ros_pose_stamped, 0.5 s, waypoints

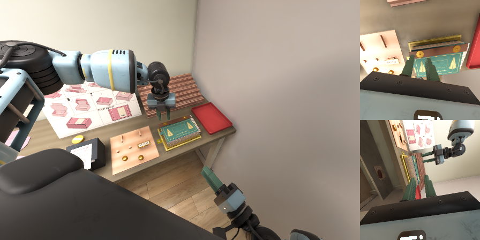R 373 3 90, 56 83 -1, -1 1 100, 22. L 539 246 112, 1 0 -100, 42 -91 0, 29. Base. Head 22 47. Camera 200 30 516, 63 25 -73, 37 -93 0
right_pose: {position: {x: 0.3733, y: 0.0034, z: 0.0901}, orientation: {x: 0.202, y: 0.680, z: 0.673, w: 0.209}}
right_gripper: {position: 0.0216}
left_pose: {position: {x: 0.5388, y: 0.2462, z: 0.1119}, orientation: {x: -0.976, y: -0.216, z: -0.005, w: 0.001}}
left_gripper: {position: 0.0291}
base: {forward: 0.0000, left: 0.0000, turn_left: 0.000}
head: {pan: 0.382, tilt: 0.820}

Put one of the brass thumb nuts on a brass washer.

right_pose: {position: {x: 0.3732, y: 0.0035, z: 0.0899}, orientation: {x: 0.202, y: 0.680, z: 0.673, w: 0.208}}
left_pose: {position: {x: 0.4390, y: 0.2660, z: 0.1119}, orientation: {x: -0.867, y: -0.498, z: -0.004, w: -0.003}}
left_gripper: {position: 0.0289}
base: {forward: 0.0000, left: 0.0001, turn_left: 0.000}
head: {pan: 0.380, tilt: 0.820}
